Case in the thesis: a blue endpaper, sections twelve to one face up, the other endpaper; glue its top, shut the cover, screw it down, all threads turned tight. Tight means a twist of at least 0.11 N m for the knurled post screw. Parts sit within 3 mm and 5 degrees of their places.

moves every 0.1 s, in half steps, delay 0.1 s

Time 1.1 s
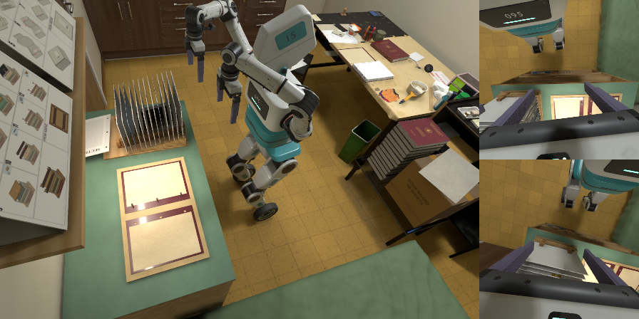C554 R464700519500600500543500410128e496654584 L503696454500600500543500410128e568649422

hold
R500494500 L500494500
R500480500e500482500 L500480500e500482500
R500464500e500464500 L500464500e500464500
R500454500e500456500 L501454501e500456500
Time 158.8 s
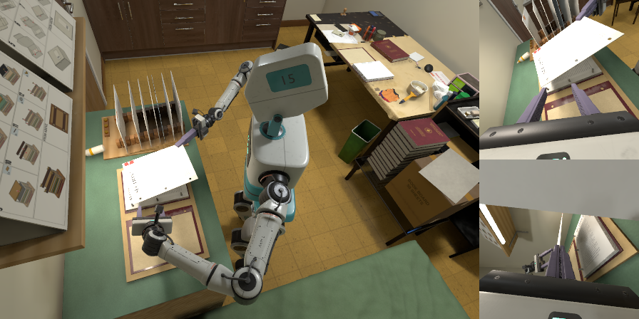C554 R449749441437509423509599504002e530713552 L433751364471566569596521520070e523699286

R472582500510514518500 L486542520491488486540
R477566503510512515500 L494516509497494494530
R484542502507508510500
R494516500
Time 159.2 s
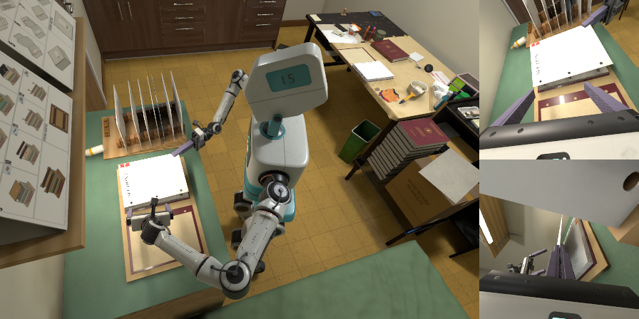C554 R443766441429506430497599511002e521723546 L431759368471572563595514527127e515698289

L500500500
R499498501499500501500
hold
hold
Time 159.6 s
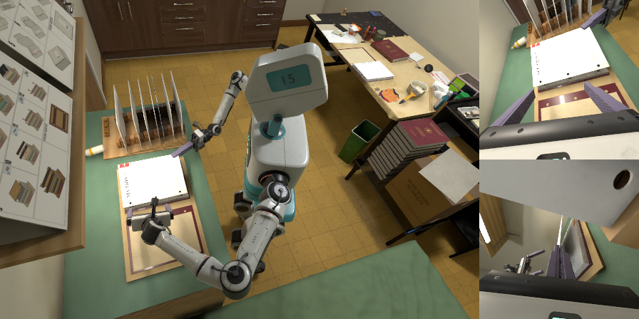C554 R442767441428506431496599512002e520724545 L431759368471572563595515527127e515698289

R504504501496500501500
R507510501
R506510500497502503500
R503506500
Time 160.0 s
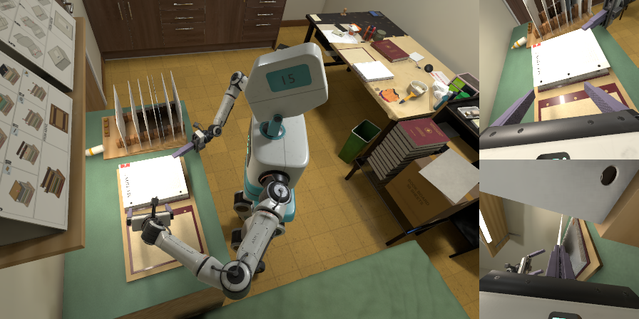C554 R443769441428504431495599511002e520725545 L431759368471572563595515527127e515698289

R500504500
R500504500
R499504501
R499504501
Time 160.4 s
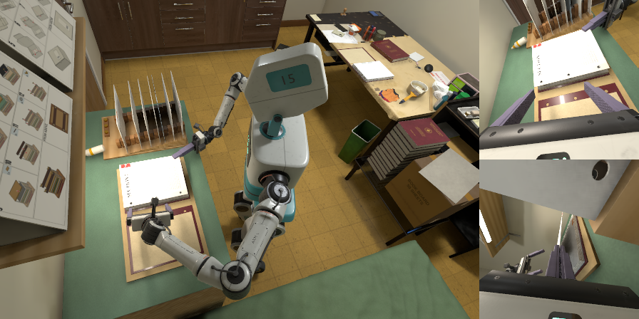C554 R443770441428504431495599511002e520726544 L431759368471572563595515527127e515698289

hold
hold
R501500499
hold
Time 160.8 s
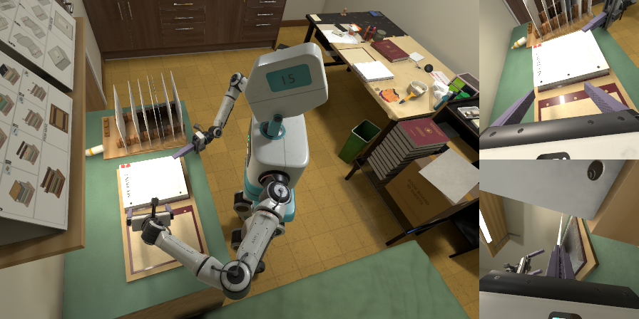C554 R443770441428503431495599510002e520727544 L431759368471572563595515527127e515698289

hold
R501500501
R501504501
R500506500501500501500
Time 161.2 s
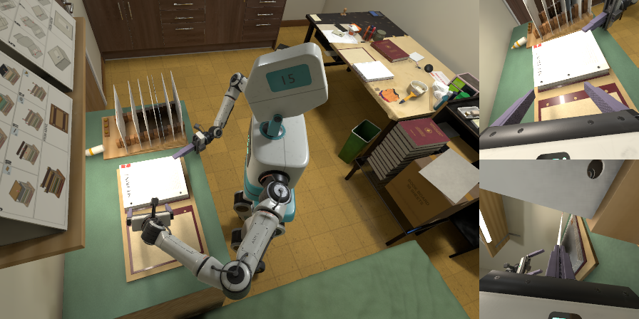C554 R444770441428503431495599510002e520727544 L431759367471572563595515527127e515698289

hold
hold
hold
hold
hold
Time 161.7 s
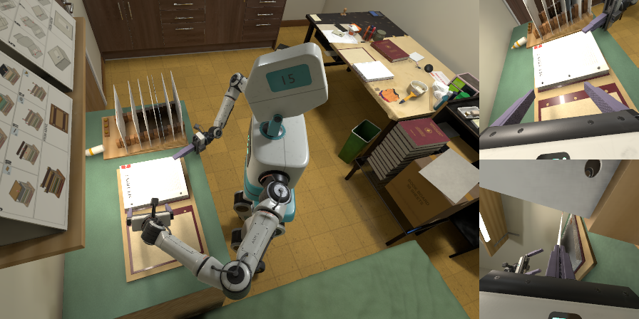C554 R444771441428504431495599511002e520727544 L431759367471572563595515527127e515698289

R499498501
hold
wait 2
R500502500503502503500
R501504499509500503540
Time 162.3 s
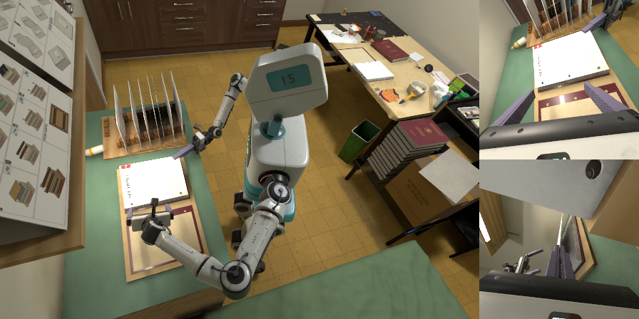C554 R443771441428504431494599512002e520727544 L431759367471572563595515527127e515698289

R501502499507500501540
R500498500503500500540
R500500500500500500533
hold
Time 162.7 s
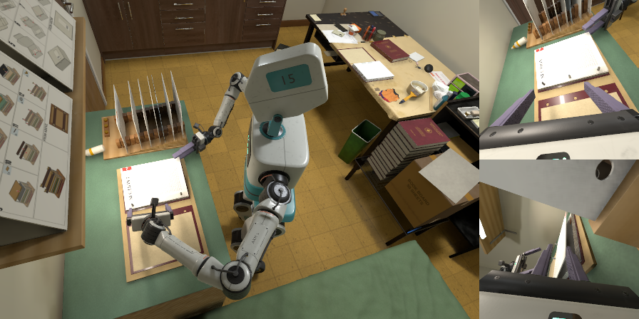C554 R444772441428507431494599516042e520726544 L431759367471572563595515527127e515698289

hold
hold
hold
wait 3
R513500515
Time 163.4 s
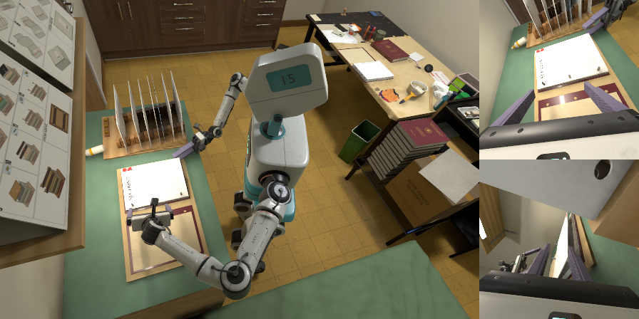C554 R444772441428506431494599516045e520726544 L431759368471572563595515527127e515698289

R524500529
R530500535
R530496529500500500492
R537482508497500500500
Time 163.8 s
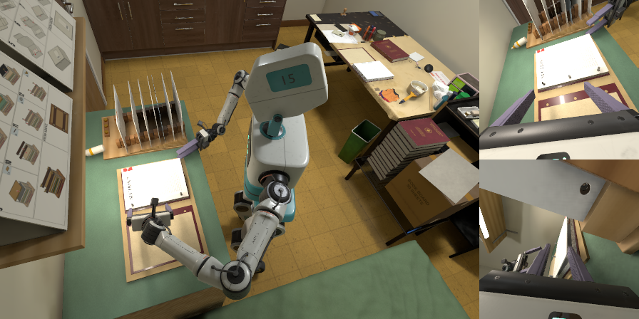C554 R449772447428507431494599516045e525724547 L431759368471572563595515527127e515698289

R542468483493498499500
R542460446489496494492e490502496
R539456418487494493492e466516481
R530452404489494492492e453524471
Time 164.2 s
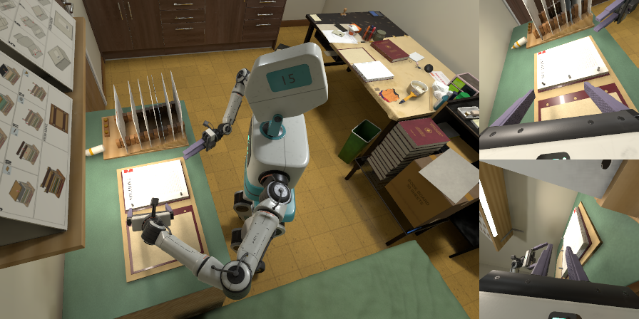C554 R458764440429504429496599510029e528723549 L431759368471572563595515527127e515698289

R520454402494494489492e440518464
R503456405506494486492e420496453
R486464408518494484492e402468443
R463474424528494486493e395426436
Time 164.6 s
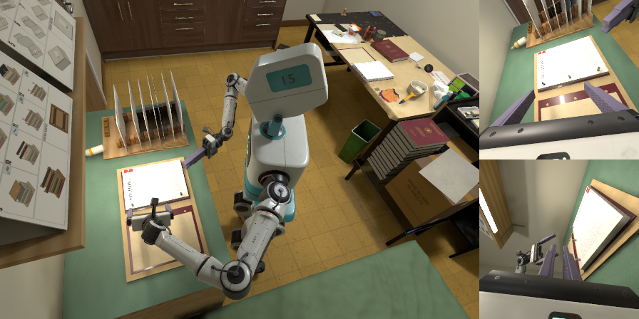C554 R460754419433510427505599509013e514726541 L431759368471572563595515527127e515698289

R441480445535496487500
R423476467541504487500
R414468485544512487500
R412458506545520485500
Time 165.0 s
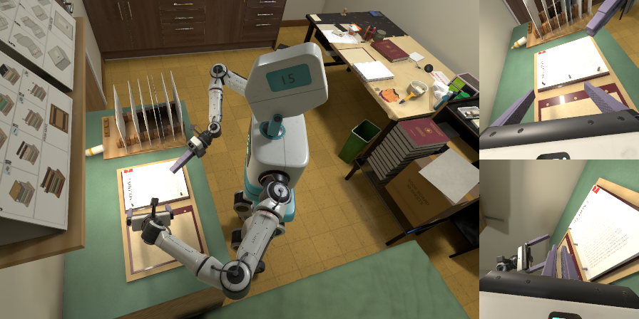C554 R446749408435536433514592536011e493704526 L431759368471572563595515527127e515698289

R420454528542526485500e501328414
R434452542541532487500e520346414
R451454553539536488500
R469462563539536488500
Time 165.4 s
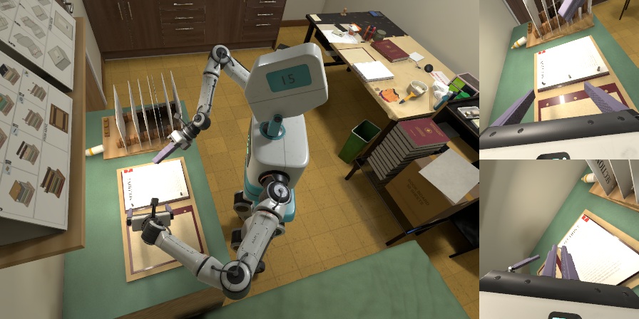C554 R430739414429559462532575558011e491669508 L431759368471572563595515527127e515698289

R484468568537536488500
R498474574537538488500
R509480579537538488500
R518482582537538491500e518468450
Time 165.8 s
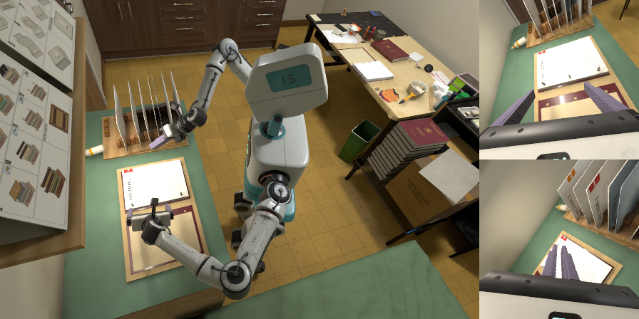C554 R427732430430571500554554564011e497653495 L431759368471572563595515527127e515698289

R526482585537536491500e518474450
R532482585538536493500e515480453
R538480585540536491500e509486453
R543476582540536491500e509490453
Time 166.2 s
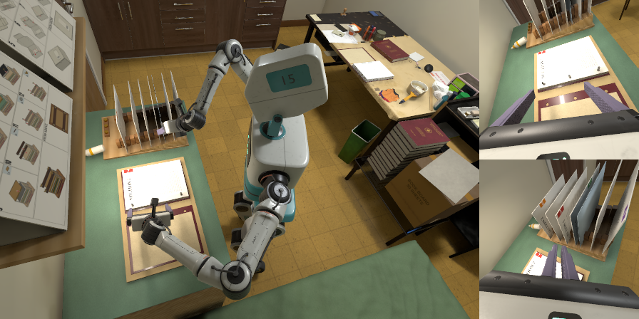C554 R433728448440570538574532559011e501647485 L431759368471572563595515527127e515698289

R549474579540534494500e508492455
R552470576542532494500e507496456
R554464570542532494500e507498456
R551464559537530494500e505500460
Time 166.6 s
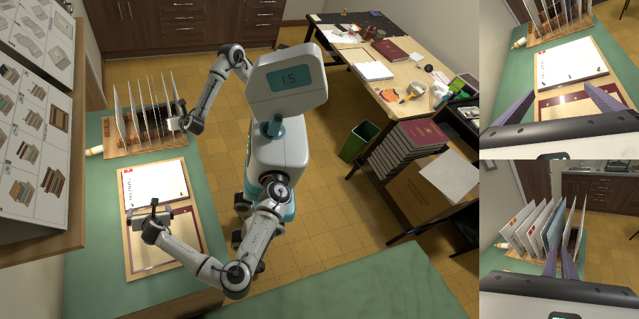C554 R444721465457556571589511545011e503645475 L431759368471572563595515527127e515698289

R541470543530524495500
R526480528520516497500
R510492513
hold
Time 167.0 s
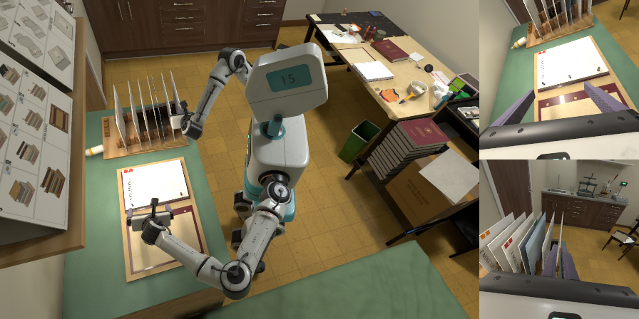C554 R452715473471542586595501532011e504645469 L431759367471572563595515527127e515698289

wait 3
R500502500
R500504500
hold
hold
